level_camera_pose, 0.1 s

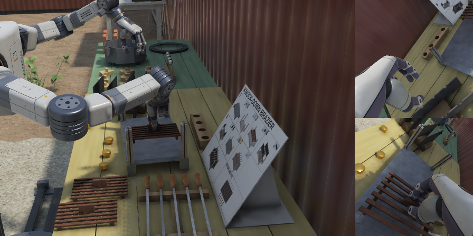R -90 598 1325, 0 100 0, -18 0 98, 3, tips 15 39 124, 23 57 125, 6 56 125, -10 43 56, -22 42 51. L -194 440 1745, 0 100 0, -95 0 31, 37, tips 15 -21 125, 24 -73 126, 7 -73 125, -10 -40 66, -21 -40 59. Base. Camera 732, -1 39 92, 100 2 0
R478650581500600500482500598003t500500500i500500500m500500500r500500500l500500500 L451610686500600500405500531037t500500500i500500500m500500500r500500500l500500500 B500500500

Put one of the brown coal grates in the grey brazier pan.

R477656581500600500482500598000t501520491i498489496m500490495r500499500l501500500 Li500499500m500499500
